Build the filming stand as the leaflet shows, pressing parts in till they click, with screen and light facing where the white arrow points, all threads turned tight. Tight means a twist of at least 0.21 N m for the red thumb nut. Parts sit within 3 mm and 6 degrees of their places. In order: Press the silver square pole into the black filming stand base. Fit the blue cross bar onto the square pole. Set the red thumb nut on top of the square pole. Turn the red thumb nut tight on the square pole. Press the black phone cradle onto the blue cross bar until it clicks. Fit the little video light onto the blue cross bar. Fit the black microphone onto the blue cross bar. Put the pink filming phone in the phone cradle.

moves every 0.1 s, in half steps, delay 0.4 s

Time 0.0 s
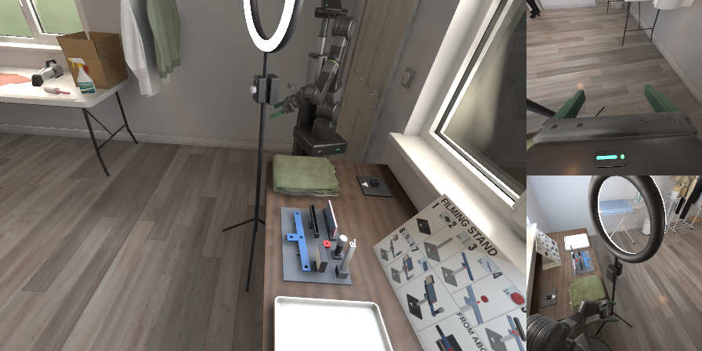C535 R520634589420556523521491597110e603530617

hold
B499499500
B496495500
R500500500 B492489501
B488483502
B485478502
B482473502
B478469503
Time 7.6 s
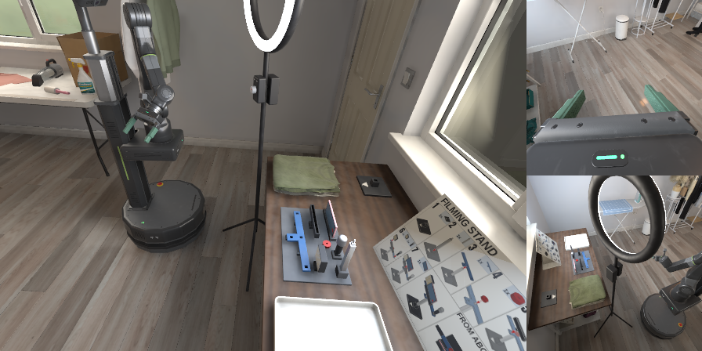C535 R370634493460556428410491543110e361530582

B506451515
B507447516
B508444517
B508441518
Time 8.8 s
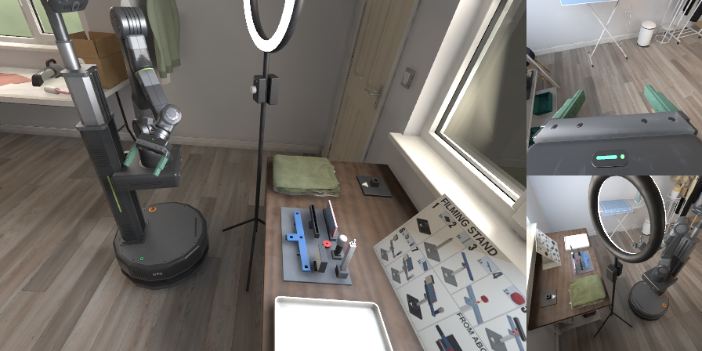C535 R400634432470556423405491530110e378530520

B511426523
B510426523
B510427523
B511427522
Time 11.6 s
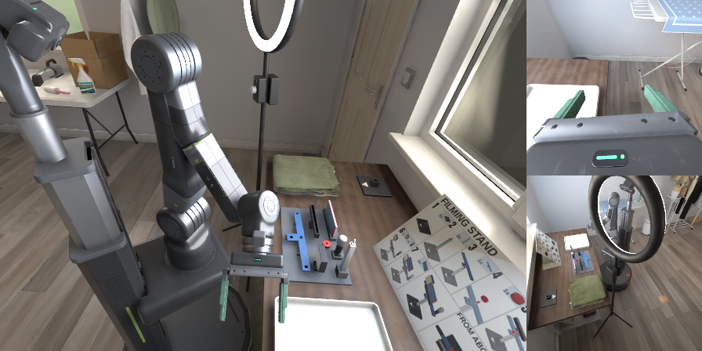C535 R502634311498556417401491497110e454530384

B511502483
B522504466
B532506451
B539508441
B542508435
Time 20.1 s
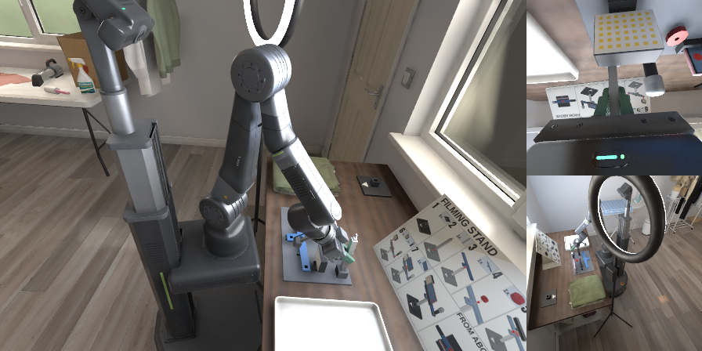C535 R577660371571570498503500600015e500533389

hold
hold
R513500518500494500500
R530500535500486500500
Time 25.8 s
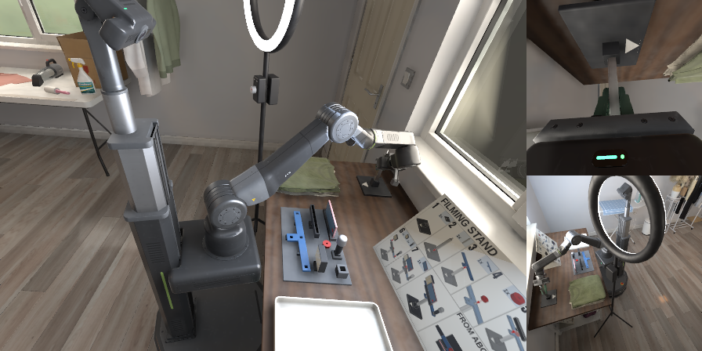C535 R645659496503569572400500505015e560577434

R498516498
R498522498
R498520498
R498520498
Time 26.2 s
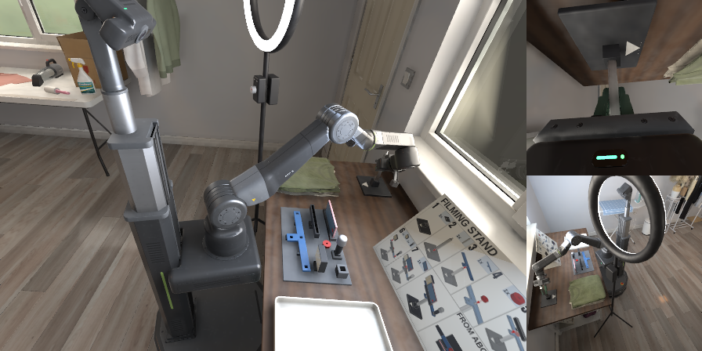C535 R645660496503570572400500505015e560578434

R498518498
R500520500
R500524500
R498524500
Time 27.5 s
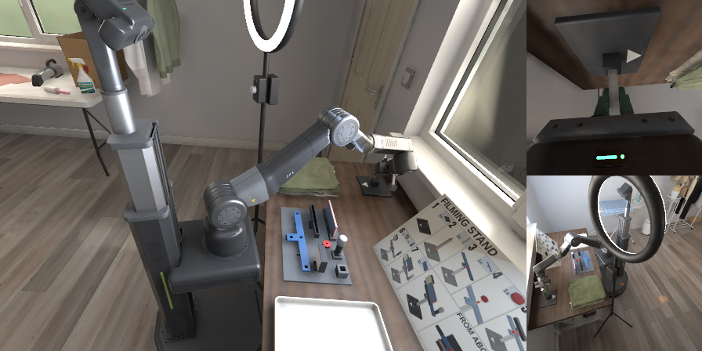C535 R645665496503569572400500505015e562581434

hold
hold
R498498498500500500529
hold
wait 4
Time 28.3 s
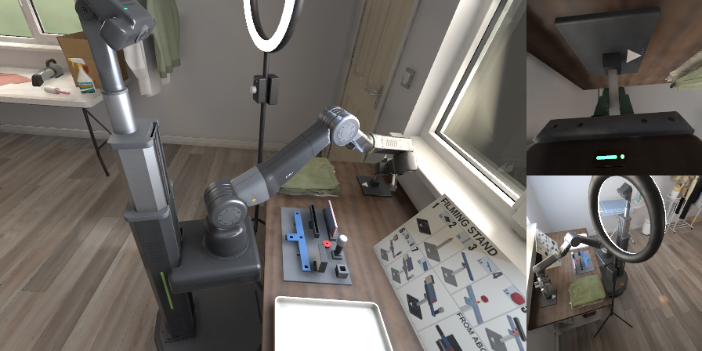C535 R645665496504569572400500505015e562580434

R499492492
R498480478498500500500
R493466461
R485458446
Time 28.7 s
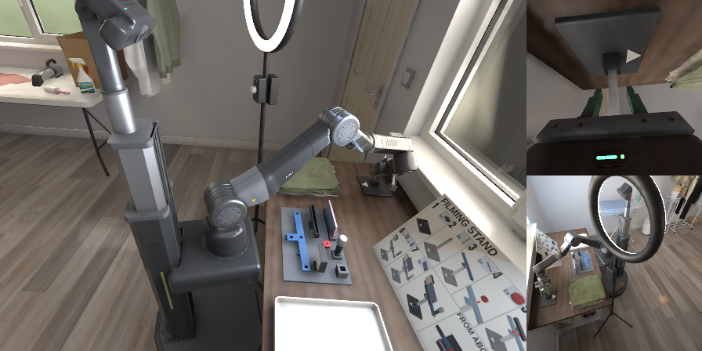C535 R645665496503569572400500505044e562580434

R469460438498500500506
R444478434
R426494435496498499500
R416502435496498499500
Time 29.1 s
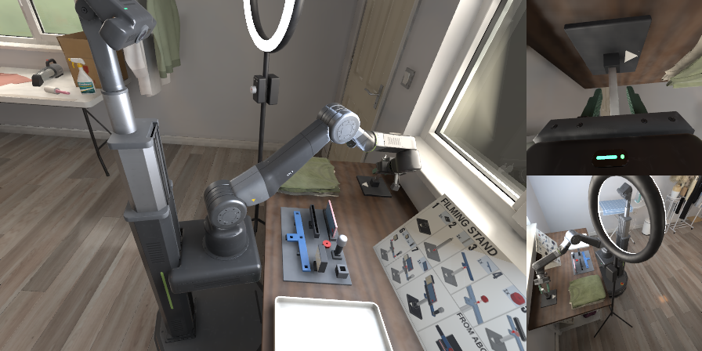C535 R644660491503570572400500505044e560577432

R412506434494498501500
R412504434494498501500
R414502435494496501500
R412500436494496501500
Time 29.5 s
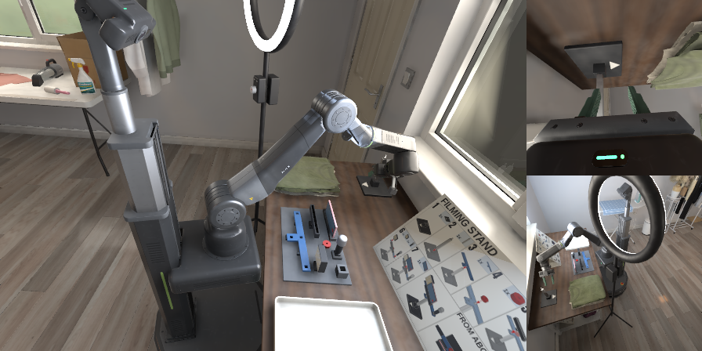C535 R632656477504571570400501504050e553565424

R412500434494498501500
R412498434494498501500
R412496436494498501500
R412496436494498501500
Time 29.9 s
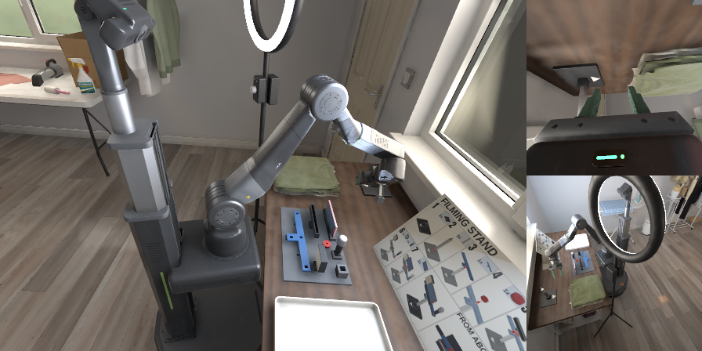C535 R613657462502574568400501503050e542553417

R412498434494498501500
R414502433
R414504435496498501500
R412508436494496501500
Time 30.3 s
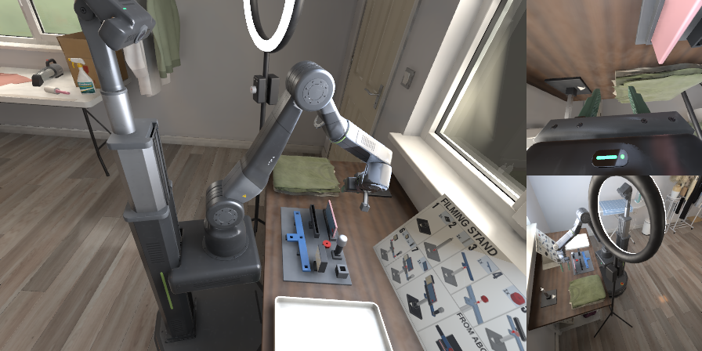C535 R594657448502576565400501502050e530544411

R412510436494496501500
R414514435494498501500
R416516435494498501500
R419520439494498501500
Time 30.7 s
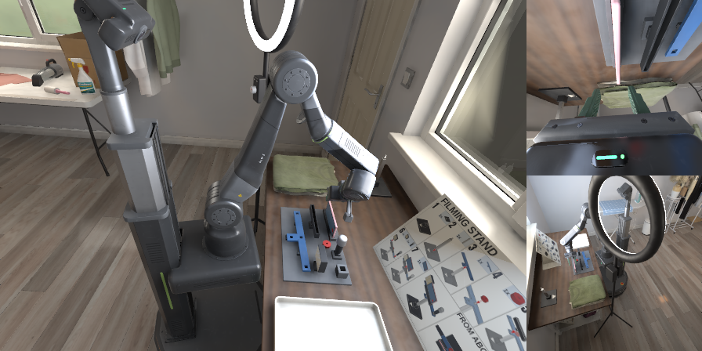C535 R576657434501578562400501501050e518538405

R426520445494498501500
R442518455
R458514466496498501500
R472510478
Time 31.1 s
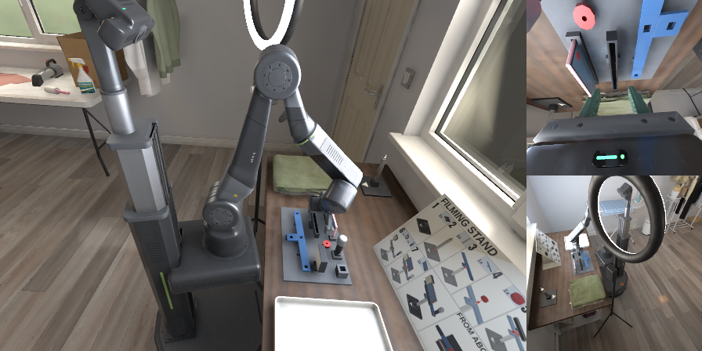C535 R557660420500580560400501500050e509535400

R484506489
hold
hold
hold
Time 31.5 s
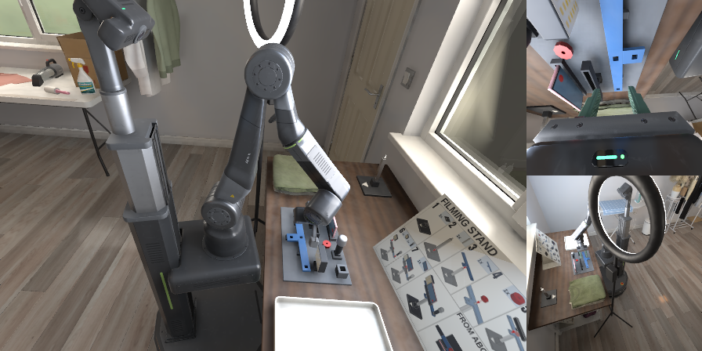C535 R546664411500582558400500499050e505534396

hold
hold
R498500502
hold
R500500502
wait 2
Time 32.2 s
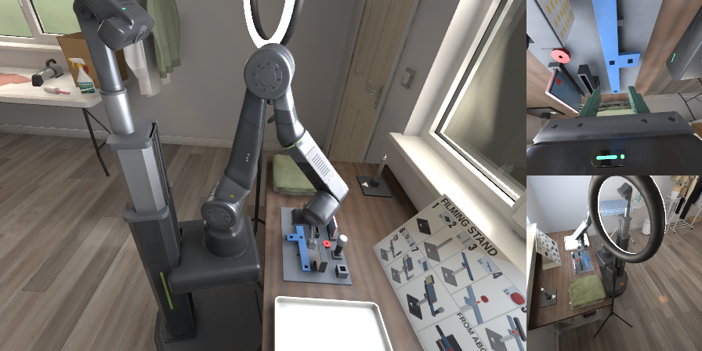C535 R545664410499582557400500499050e505534396

R499514504
R498530511
R498540512
R498542514
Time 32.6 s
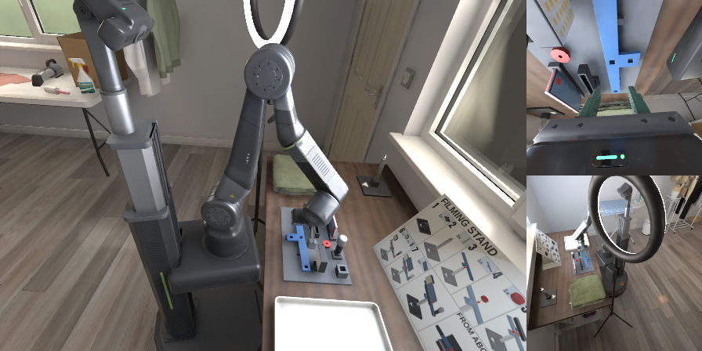C535 R545665410499582557400500499050e505534396

R498542514
R498538512
R499528508
R499520506
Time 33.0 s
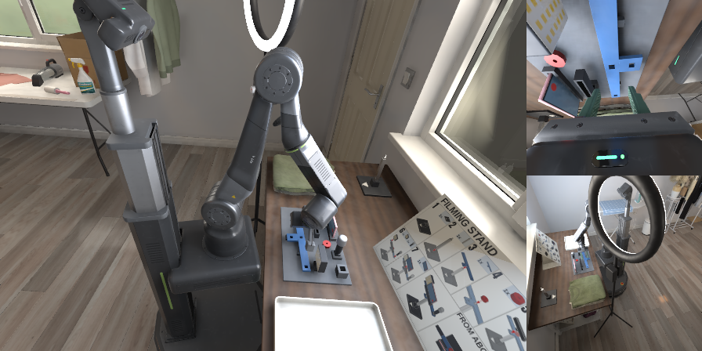C535 R545670412499582557400500499050e512536395

R499510504
hold
hold
R498498500500500500460
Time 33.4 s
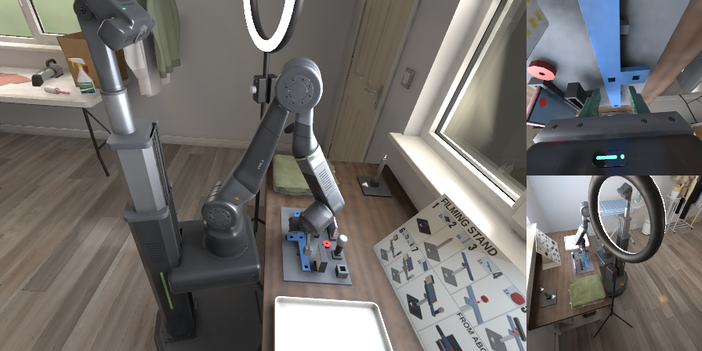C535 R544678414499582557400500499050e522540395

R498500500500500500460
R500500500500500500460
R500500500500500500460
hold
hold
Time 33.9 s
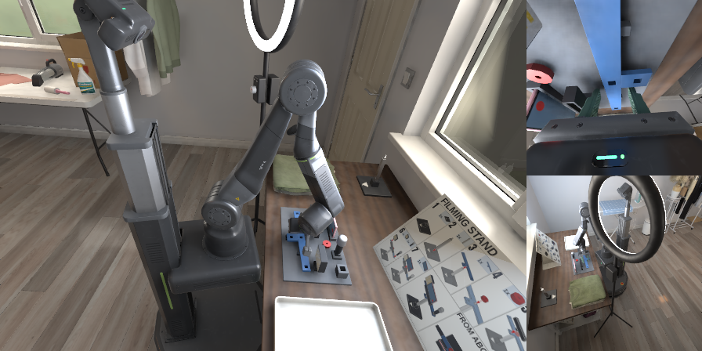C535 R544680415499582557400500499050e524541395

R498490500
R498474500
R498464500
R498464500
R500474500
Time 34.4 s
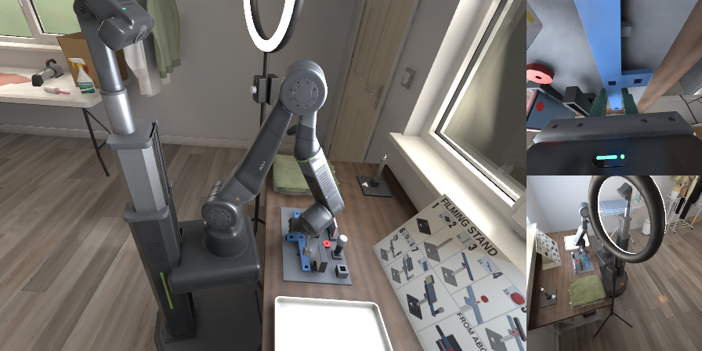C535 R544680415499582557400500499025e524541395

hold
hold
hold
R500482514
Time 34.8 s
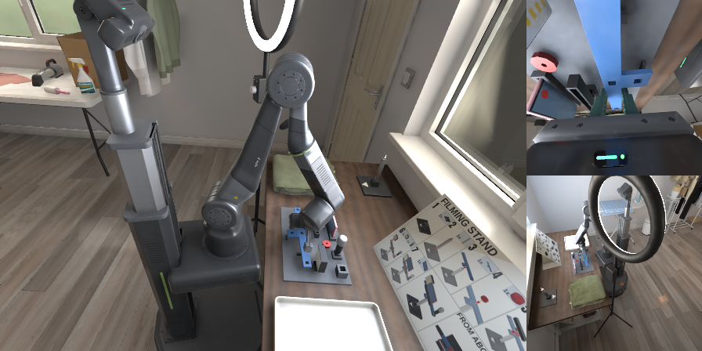C535 R544673415499582557400500499025e516537396

R503462528
R507446543500502500500
R517438556
R536438567
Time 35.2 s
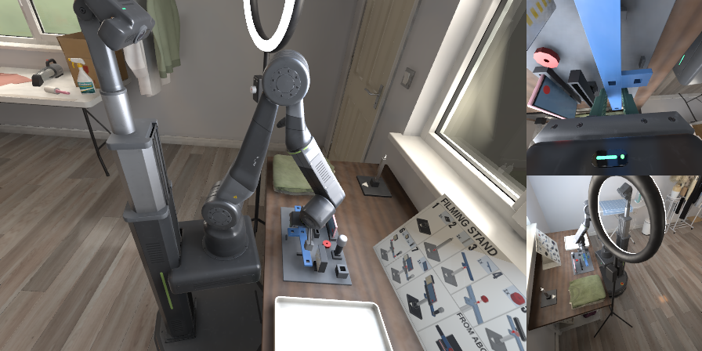C535 R545672415499582557400500499025e514536396

R553446572
R567460572500502500500
R577470570
R581478570502502498500
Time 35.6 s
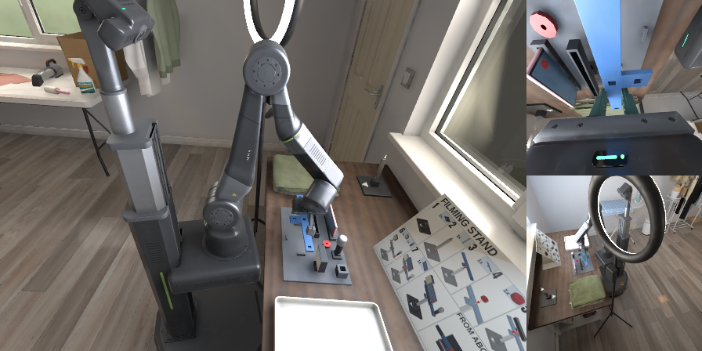C535 R547662424500582557400500500025e501532401

R581482570
R582482567
R582480567500502500500
R582480567
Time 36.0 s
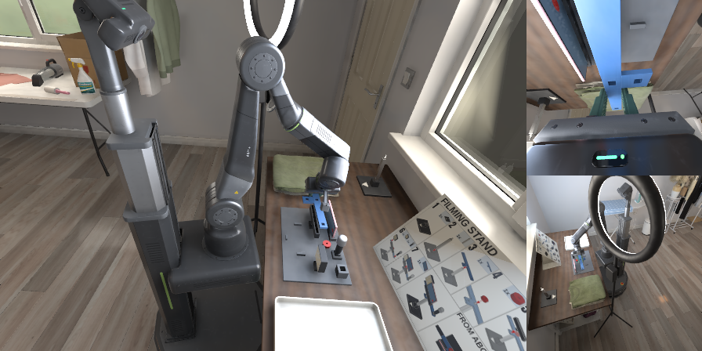C535 R560653439500582557400500500025e500532406

R580480568
R582480567502502498500
R582480567
R580480566500502500500
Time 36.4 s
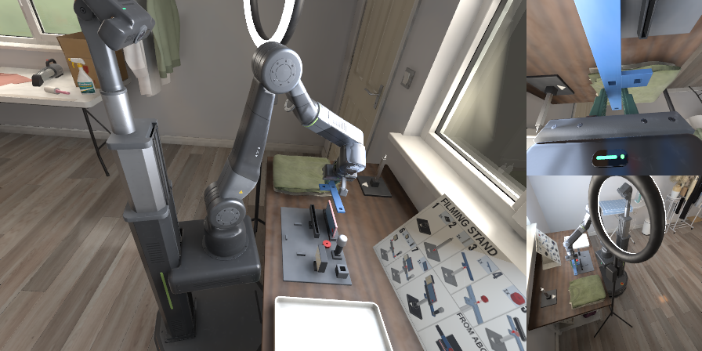C535 R578649455500582557400500501025e510536412

R580478566500502500500
R580476566502502498500
R580476566502502498500
R580476564
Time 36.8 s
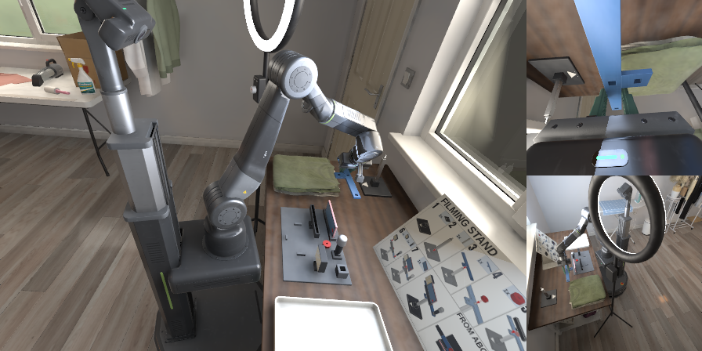C535 R596645470501582557400500502025e521541419

R580476564500502500500
R577474562
R571476559502502498500
R559480549502502498500
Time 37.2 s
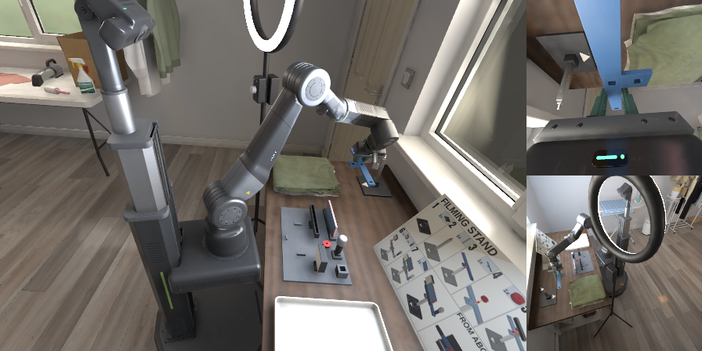C535 R613640485502582557400500503025e532549428

R545484537
R530486523
R516490513
hold
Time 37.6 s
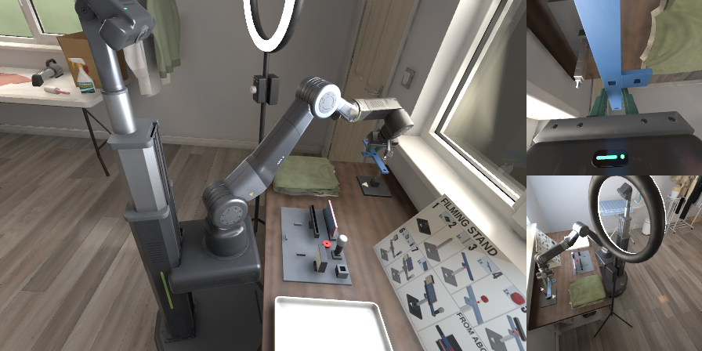C535 R630635499502582557400500504025e543561436

R500496500
hold
hold
hold
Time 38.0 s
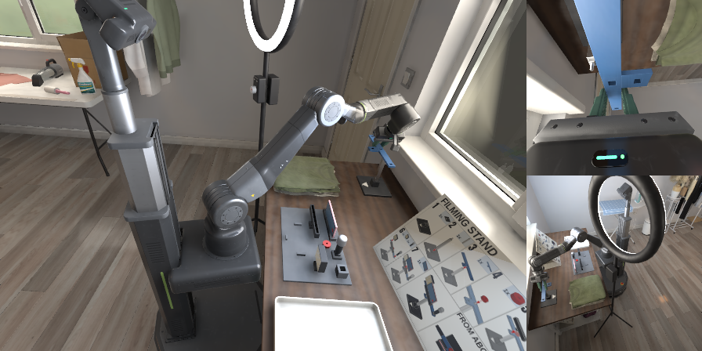C535 R638633505503582557400500504025e549568440

hold
R497496496
R497496494
hold
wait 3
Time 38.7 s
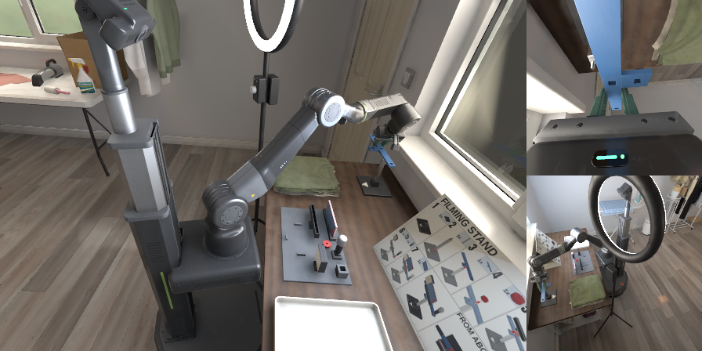C535 R638633505503582557400501504025e549568440

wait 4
R513504496500502500500
R528510495
R534514494
R530512495
R518512497
R506514499
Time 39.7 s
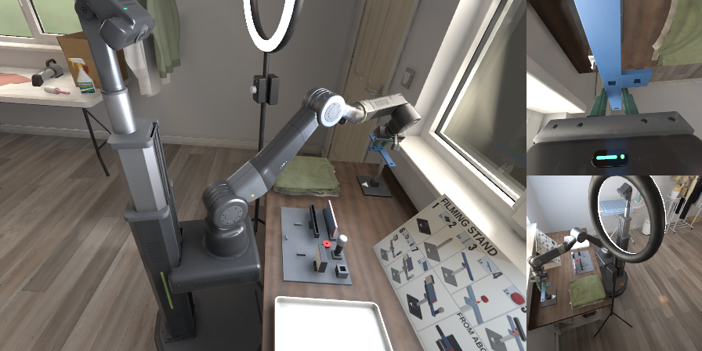C535 R639633505503582557400501505025e550569440

R500514498
R498514498
R498514498
R498514498
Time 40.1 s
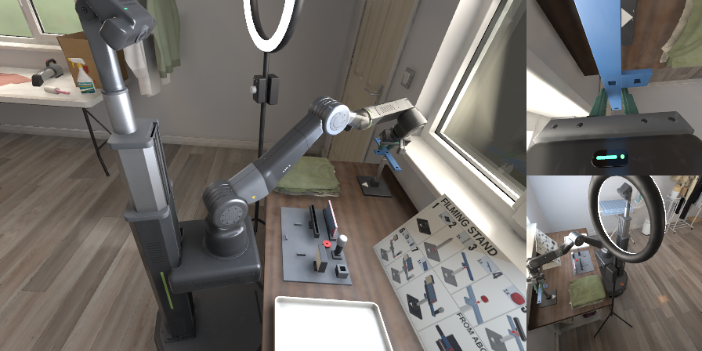C535 R645637504503582557400500505025e555575441

R498514498
R498512498
R498510498
hold
